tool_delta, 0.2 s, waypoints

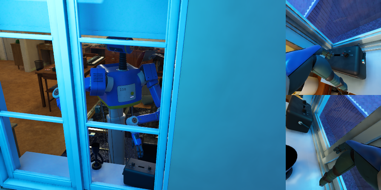R -387 983 1212, 0 100 0, 49 0 -87, 96, tips 15 -12 123, 21 106 124, 4 106 125. L -12 983 1254, 0 100 0, -49 0 87, 96, tips 15 12 123, 21 -106 124, 4 -106 125. Camera 1202, 1 39 92, 100 -4 0

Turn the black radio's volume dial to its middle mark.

R500500499 L500501500t500499500i500501500m500501500
